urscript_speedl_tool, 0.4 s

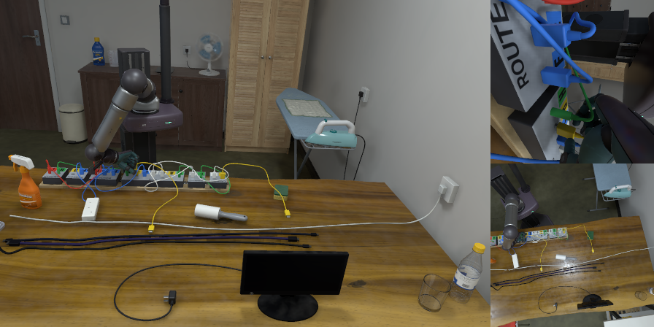R -438 818 1544, 79 61 7, -11 2 99, 11, tips 18 29 107, 17 66 107, 7 43 73, -10 40 65, -21 39 59. Base. Camera 1647, 3 43 90, 100 -7 0

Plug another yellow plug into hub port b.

speedl(in_tool([-0.015, 0.001, -0.011, 0.01, 0.31, 0.05]), a=5)
rq_move(229)
set_thumb([0.000, 0.000, 0.000])
set_index([0.000, -0.004, 0.001])
set_middle([0.000, 0.000, 0.000])
set_ring([-0.001, 0.000, 0.003])
set_little([0.000, 0.000, 0.000])
set_base([0.000, 0.000, 0.000])
